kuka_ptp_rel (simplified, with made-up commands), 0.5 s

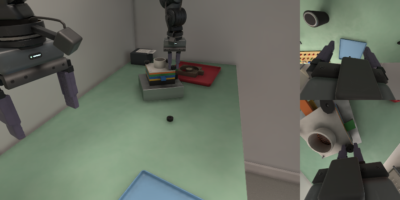R joints 83 49 -124 122 -58 -24 -142, 309 -241 150, 0 0 -100, -87 -49 0, 24. L joints -61 87 45 139 -80 -14 135, 251 390 269, 0 0 -100, 0 -100 0, 94. Torso joints 745. Base. Camera -56 527 453, 47 -73 -50, -84 -53 -2

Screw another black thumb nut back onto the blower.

R: PTP_REL {A1 -4.96, A2 1.80, A3 6.40, A4 -0.48, A5 -3.63, A6 -1.16, A7 59.24}
R: GRIP(13.9)
L: PTP_REL {A1 -0.07, A2 0.05, A3 -0.10, A4 -0.06, A5 0.15, A6 -0.10, A7 -0.05}
